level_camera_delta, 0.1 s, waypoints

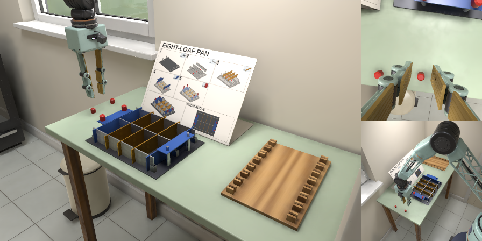R -334 432 1064, 1 100 -1, -63 0 -78, 39. Base. Camera 542, 0 47 88, 100 1 0

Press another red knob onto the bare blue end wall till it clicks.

R472533519501500501500 B500500500
